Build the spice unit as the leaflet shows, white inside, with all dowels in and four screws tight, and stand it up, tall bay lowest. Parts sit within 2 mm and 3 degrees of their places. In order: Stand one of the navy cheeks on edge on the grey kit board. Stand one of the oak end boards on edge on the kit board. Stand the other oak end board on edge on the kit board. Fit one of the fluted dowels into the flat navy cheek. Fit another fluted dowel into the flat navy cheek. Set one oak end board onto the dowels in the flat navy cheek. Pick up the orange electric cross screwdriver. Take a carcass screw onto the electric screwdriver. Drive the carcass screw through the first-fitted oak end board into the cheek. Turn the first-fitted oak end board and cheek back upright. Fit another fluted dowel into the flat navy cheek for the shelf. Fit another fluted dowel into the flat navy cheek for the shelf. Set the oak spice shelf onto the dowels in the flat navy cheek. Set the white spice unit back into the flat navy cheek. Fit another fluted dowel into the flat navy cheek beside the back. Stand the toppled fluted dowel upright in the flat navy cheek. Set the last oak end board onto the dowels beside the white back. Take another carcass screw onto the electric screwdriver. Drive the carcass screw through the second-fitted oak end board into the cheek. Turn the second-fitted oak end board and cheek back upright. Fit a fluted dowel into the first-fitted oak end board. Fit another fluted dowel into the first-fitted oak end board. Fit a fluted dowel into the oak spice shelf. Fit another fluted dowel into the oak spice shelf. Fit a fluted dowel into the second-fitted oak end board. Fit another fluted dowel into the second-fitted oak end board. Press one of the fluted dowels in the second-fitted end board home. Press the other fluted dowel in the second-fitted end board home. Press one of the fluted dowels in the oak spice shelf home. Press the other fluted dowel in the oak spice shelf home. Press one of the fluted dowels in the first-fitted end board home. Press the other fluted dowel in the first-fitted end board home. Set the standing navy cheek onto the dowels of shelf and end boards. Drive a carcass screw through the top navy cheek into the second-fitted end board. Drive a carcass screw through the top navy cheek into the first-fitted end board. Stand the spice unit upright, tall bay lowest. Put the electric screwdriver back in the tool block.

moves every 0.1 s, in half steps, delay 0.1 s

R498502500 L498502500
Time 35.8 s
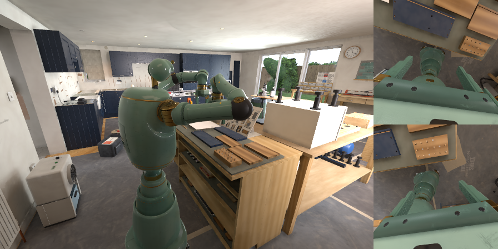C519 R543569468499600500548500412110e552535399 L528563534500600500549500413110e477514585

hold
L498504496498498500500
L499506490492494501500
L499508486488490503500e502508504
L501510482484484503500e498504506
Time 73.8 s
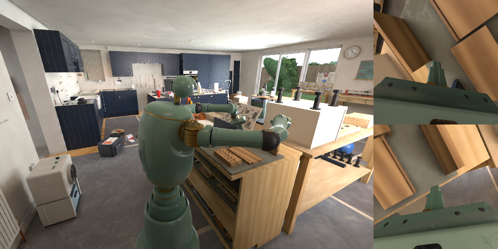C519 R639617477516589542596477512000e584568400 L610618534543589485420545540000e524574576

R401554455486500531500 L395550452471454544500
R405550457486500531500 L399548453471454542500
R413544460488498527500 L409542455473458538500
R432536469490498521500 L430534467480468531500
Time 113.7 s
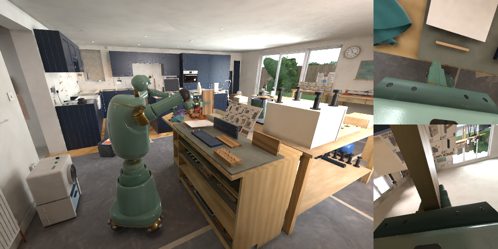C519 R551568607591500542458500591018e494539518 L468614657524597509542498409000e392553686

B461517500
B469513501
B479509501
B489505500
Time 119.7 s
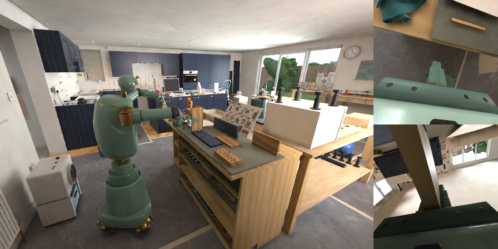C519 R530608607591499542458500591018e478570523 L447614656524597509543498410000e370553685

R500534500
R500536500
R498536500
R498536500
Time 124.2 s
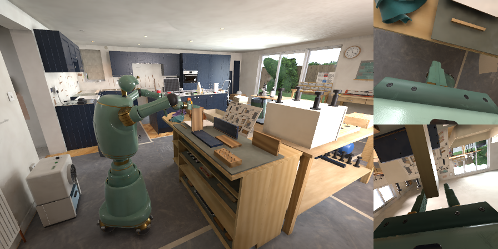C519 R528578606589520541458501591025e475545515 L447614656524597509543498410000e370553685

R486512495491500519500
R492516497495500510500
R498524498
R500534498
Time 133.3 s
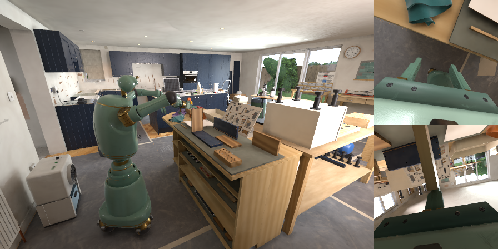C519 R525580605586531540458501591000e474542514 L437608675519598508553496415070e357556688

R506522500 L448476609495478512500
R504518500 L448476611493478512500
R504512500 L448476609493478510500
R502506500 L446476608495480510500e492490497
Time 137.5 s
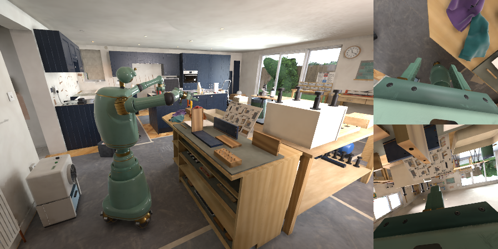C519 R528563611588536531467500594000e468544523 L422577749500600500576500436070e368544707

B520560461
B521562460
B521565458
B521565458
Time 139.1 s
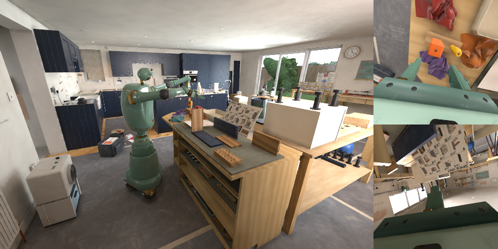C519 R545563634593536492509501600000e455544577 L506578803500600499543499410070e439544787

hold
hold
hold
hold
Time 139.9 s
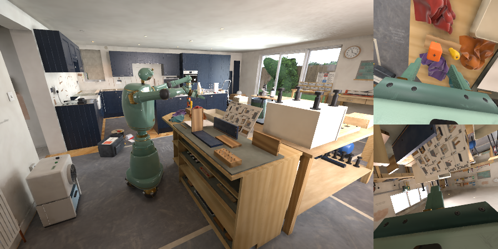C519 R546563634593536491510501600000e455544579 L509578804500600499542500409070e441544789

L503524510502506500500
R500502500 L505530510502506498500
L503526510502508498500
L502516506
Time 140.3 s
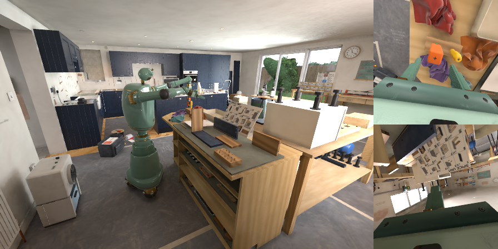C519 R546563634593536491510501600000e455544579 L509580805500600500539500408070e441545789

hold
R498502500
hold
hold
hold
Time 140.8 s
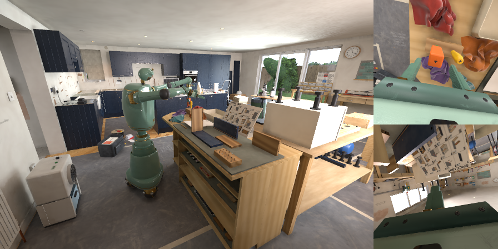C519 R546563634593536491510501600000e455544579 L510583806500600501537501407070e442546789

L498502500
hold
L498502500
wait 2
L498510500
L498522500498500500500
L500540500
L500554500
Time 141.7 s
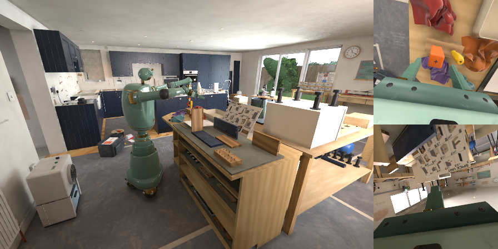C519 R546563634593536491510501600000e455544579 L510585806500600500537500407070e441547789

L500566500
L498570500
L498566500
L500558500
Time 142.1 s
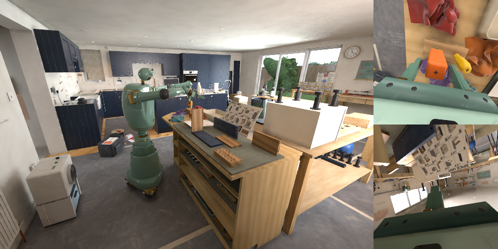C519 R546563634593536491510501600000e455544579 L510598806500600500537500407070e440553791

L500540500
L498524498
L498512498
L498506500500498500500
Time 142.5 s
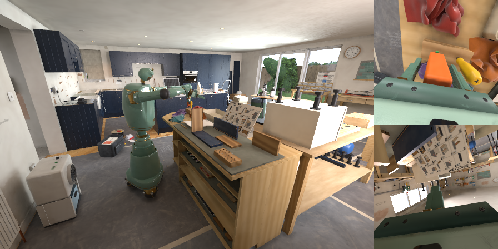C519 R546563634593536491510501600000e455544579 L510607806500600500537500407070e439556792

hold
hold
L500502500500500500460
L500502500500500500460
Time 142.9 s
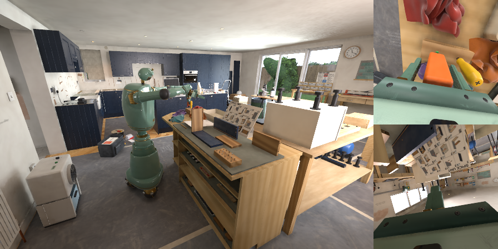C519 R546563634593536491510501600000e455544579 L510607806500600500537500407070e439556792

L498502500500500500460
L498502500500500500490
L498502500500500500490
L498502500500500500490
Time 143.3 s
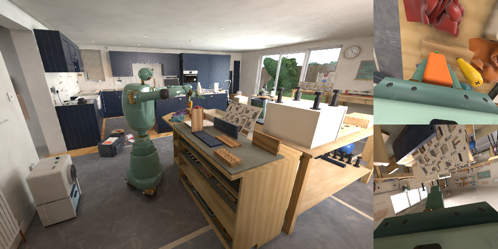C519 R546563634593536491510501600000e455544579 L510607806500600500537500407042e439556792

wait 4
R494504496506506500500 L498494500
R489504491516512501500 L498484500
R481504489526520500500 L498470500
R475504482536528501500 L498458498
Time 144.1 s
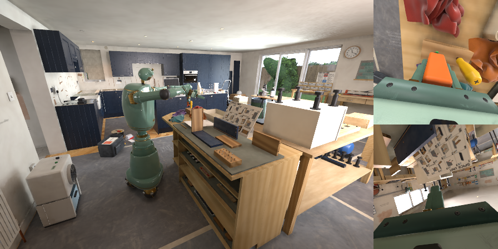C519 R545563633592537488514495599000e455545579 L510605806500600500537500407042e439556792

R471506480542532503500 L498450498
R471506478544534503500 L498446500
R469508480544534503500 L500440500
R469508480546536503500 L498436498
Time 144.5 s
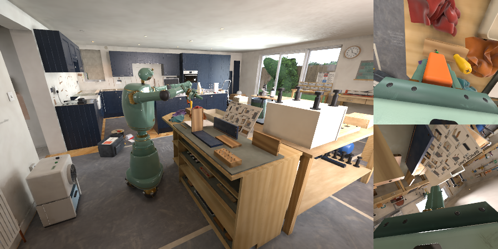C519 R540564630589542481533471590000e455547578 L510597806500600500538500407042e440552791

R469508480546536503500 L486432493
R469508480544536503500 L471434486
R469506480544536503500e496494494 L452442477
R469508480544536501500e493488487 L436454467
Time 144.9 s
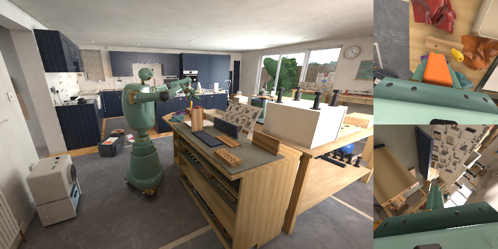C519 R534565626582551474554445564000e454548577 L508582805500600500538500407042e439546791

R467506482546534501500e493492485 L435470449498502500500
R467508482546534503500 L441484430
R471508480544536503500 L456498409500504502500
R471508482544536503500 L470506392500506502500
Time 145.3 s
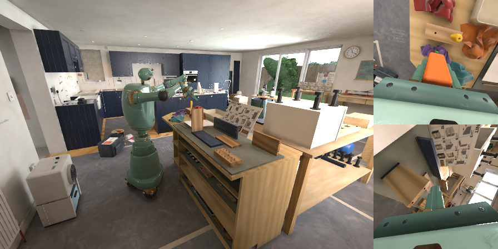C519 R526566621573563473568430520000e453547574 L494573794502600500537500407042e427545798

R471508484544534503500 L474512384
R469508484544536503500 L474512382498504502500
R467506482540540503500 L476512382498506502500
R469506482534544502500 L476514380498506502500
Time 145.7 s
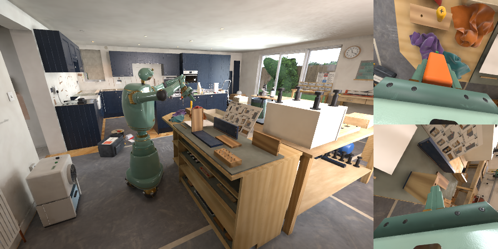C519 R520567618565573477569431477000e450545569 L489574770501600501533500406042e426545798

R469508480530546502500 L476514380498504502500
R467506480528550502500 L476514380498504502500
R465506479528550502500 L474514382498506502500
R466506477528550502500 L474514382498506500500
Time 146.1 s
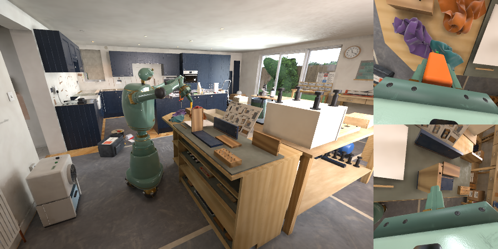C519 R513568614556579474555442440000e447539567 L484576745501600501530500405042e434541793

R466506477528550504500 L474512380498506500500
R467506482526550504500 L476512382
R467506482526550504500 L476514382498504502500
R467506482528550502500 L476514382498506502500
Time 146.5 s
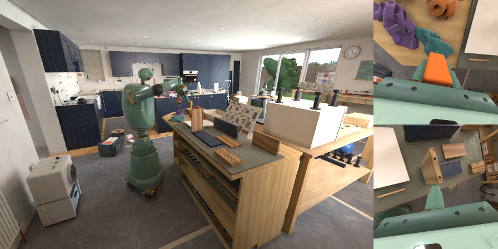C519 R506568609544585472527458414000e444533565 L480578720501600501527500404042e446536782

R467506482528550502500 L474514380498506500500
R465506483528550502500 L475514378496506500500
R465506483526550502500 L476514380496506500500
R467506484526548504500 L476512384498504500500
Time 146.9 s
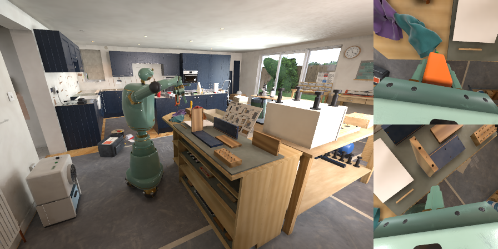C519 R499569606532591476492477403000e439528561 L475581694501600500522500403042e458531764

R469504486526546504500e478498476 L476512388498504500500
R473504486524542502500 L477512396498504500500
R479506490518532501500 L482510420498504500500
R484504495512522501500 L488506447e512508451
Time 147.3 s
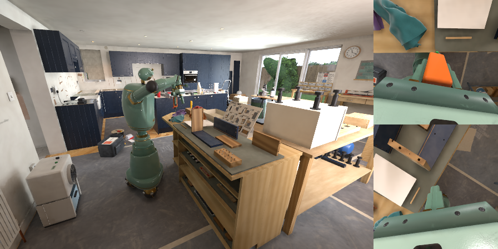C519 R493570602524596484459495409000e434527556 L470583670501600500519500402042e465528742

R492502499506510500500 L494504475e508512476
L496504494498500502500e502504496
Le500500502
hold
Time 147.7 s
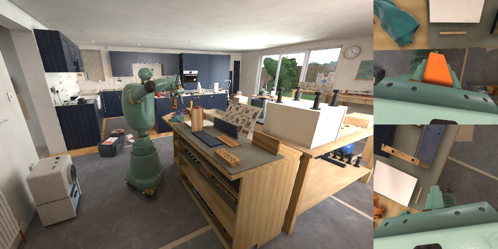C519 R491570601522597488449500414000e432527554 L469584663500600499518499402042e467529736

hold
B501498500
B502494501
B502489502
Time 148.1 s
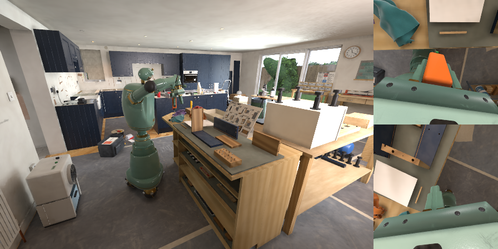C519 R491570601522597487450500414000e432527554 L469584663500600499518499402042e467529735

B503484503
B505479504
B506474504
B507470505
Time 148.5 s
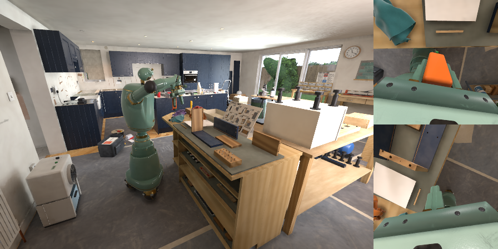C519 R492569596522597487450500413000e434527548 L470584657500600499519499402042e467529730

R498504498 B508466506
B508462507
B509459507
B511454508
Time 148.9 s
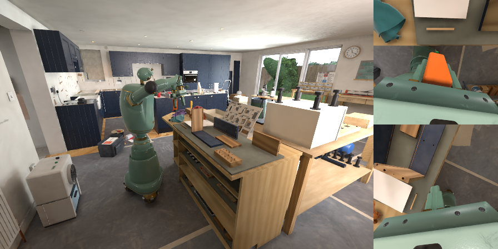C519 R495570583522597488452500412000e438527534 L472584644500600499521499402042e468529716

B511450508
B512447509
B513444510
B513442510
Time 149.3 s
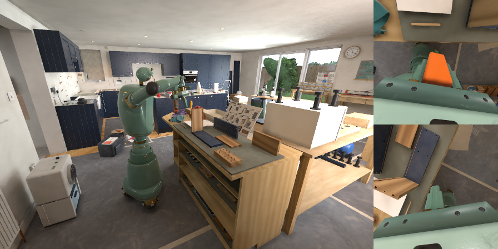C519 R500570567522597488454500411000e444527514 L475584627500600499523499403042e470529697

B514439510
B515438510
B515436511
B515434512
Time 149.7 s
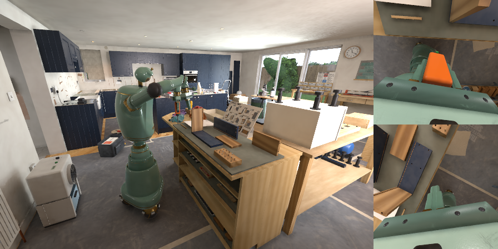C519 R508570541523597489457500410000e453527489 L481584601500600499526499404042e473529673

B515433512
B516430512
B516431511
B516430512
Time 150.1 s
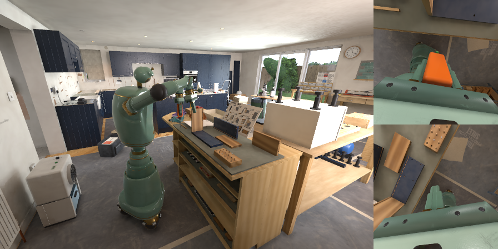C519 R516570516523597490460500408000e464527462 L487584575500600499530499405042e477529647

B516430512
B516431512
B516433511
B516433511
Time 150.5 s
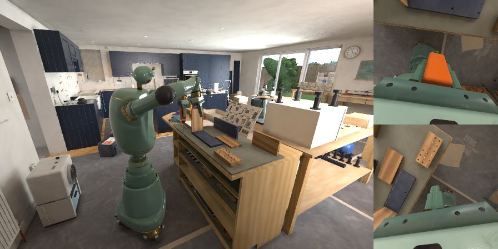C519 R526570490524597491464500407000e475527435 L495584548500600499533499406042e482529619

B515433512
B515436511
R498502500500502500500 B514439510
B514440510
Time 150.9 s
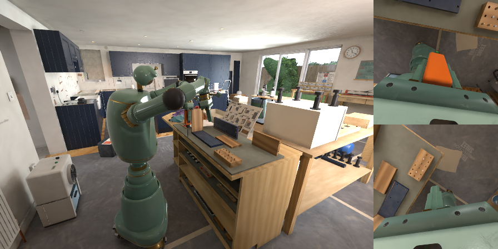C519 R536570466524597492467500406000e488527409 L503584523500600499536499407042e488529594

B513443510
B512445509
R498504498 B511449509
B511452508
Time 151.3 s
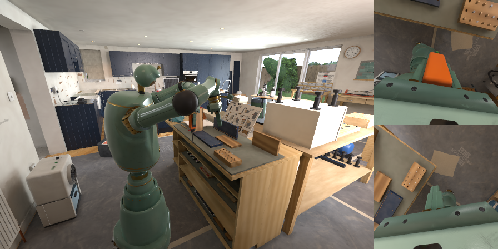C519 R546570446524597492469500405000e499526387 L511584501500600499539499408042e494529572

B511456508
B509460507
B508463506
B507469505
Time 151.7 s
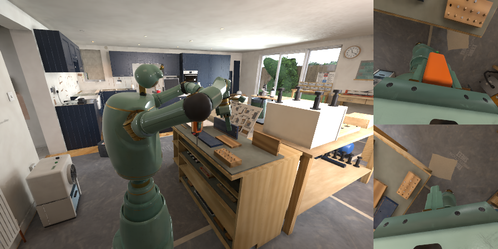C519 R554570430524597493471500404000e508527370 L518584485500600499541499409042e498529555

B506472505
B505477504
B504482503
B503486502
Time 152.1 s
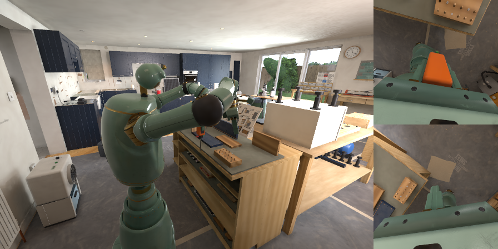C519 R559570420524597493473500404000e514526360 L522584474500600499543499410042e502529544

B502490502
hold
R498502502
hold
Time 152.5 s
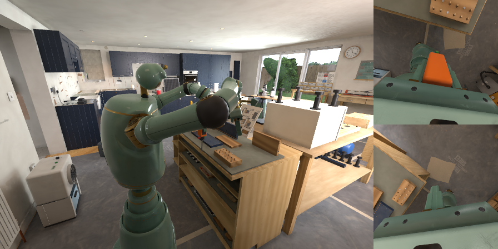C519 R561570416524597493473500404000e516526356 L524584470500600499543499410042e503529540

hold
hold
hold
hold
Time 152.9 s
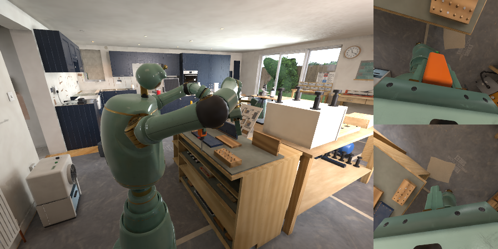C519 R561570417524597493473500404000e516526356 L524584471500600499543499410042e503529540

L509500509
R498502500 L525500518
L546502531
L563502543
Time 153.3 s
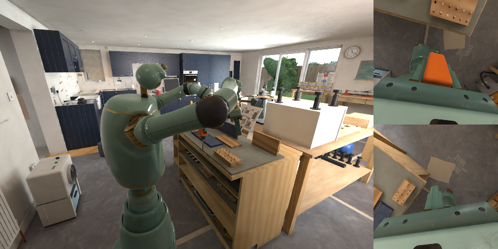C519 R561570417524597493473500404000e516526356 L525584472500600499543499410042e503530541

L571502549
L576502554
L578502554
L577502552e508526499
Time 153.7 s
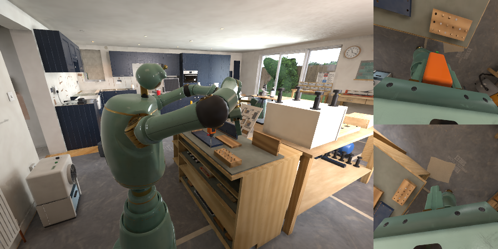C519 R561570417524597493473500404000e516526356 L542584483500600499543499410042e503534544

L573502551
L569504547
L552502534
L532500522
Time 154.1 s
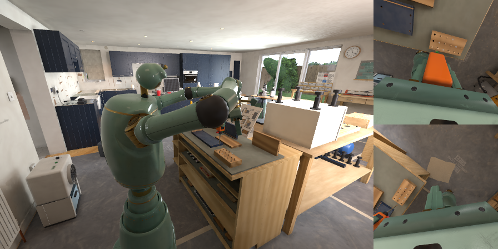C519 R561570417524597493473500404000e516526356 L558584494499600499543499410042e505539543

L515500511
hold
hold
hold
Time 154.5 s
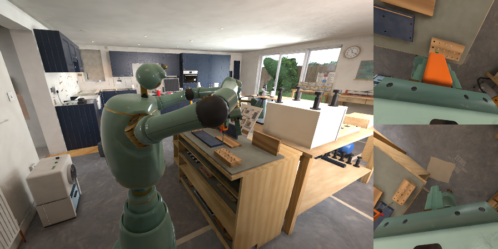C519 R561570417524597493473500404000e516526356 L563584497500600499543499410042e506539541

hold
L499508492
L497518486
L497526480500502500500
L499530480
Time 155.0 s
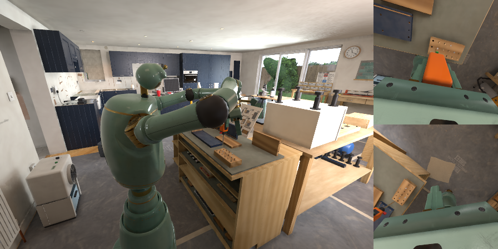C519 R561570417524597493473500404000e516526356 L563587495500600499543499410042e506540541

L499524486
L498516496
L498508500
R498502500
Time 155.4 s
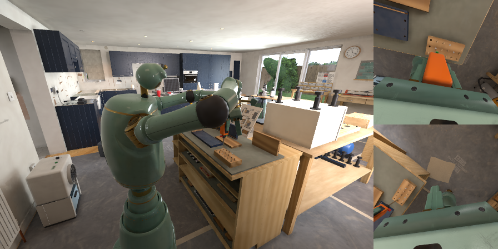C519 R561570417524597493473500404000e516526356 L563591493500600499542499409042e507543539

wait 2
L498504500
L500506500
L500510500
L500510500
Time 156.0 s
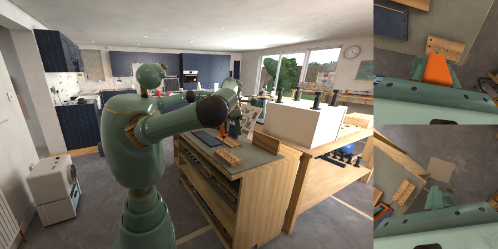C519 R561570417524597493473500404000e516526356 L563592493500600499542499409042e507544539

L498510500
L498508500
hold
L498502500
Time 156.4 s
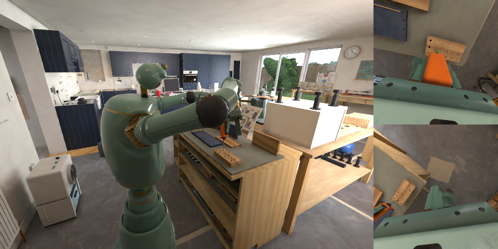C519 R561570417524597493473500404000e516526356 L563594493500600499542499409042e507545539

hold
hold
hold
hold
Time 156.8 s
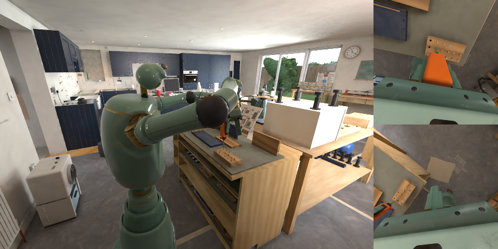C519 R561570417524597493473500404000e516526356 L563594493500600499542499409042e507545540

L498506500
L498510500
L500512500
L500514502
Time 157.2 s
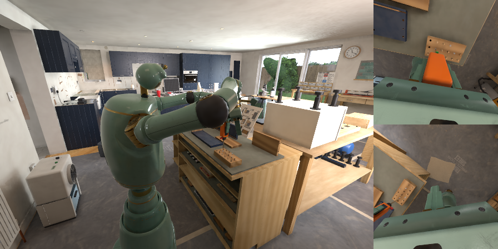C519 R561570417524597493473500404000e516526356 L563595493500600499542499409042e507545540

hold
hold
L498512500
hold
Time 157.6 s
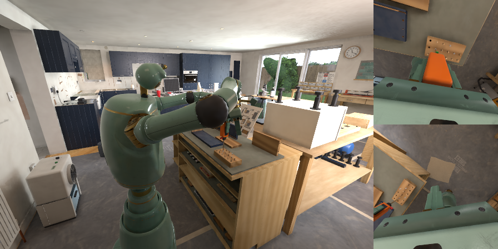C519 R560570417524597493473500404000e516526356 L563595493501600499542499409042e507546540

hold
L500512502
hold
hold
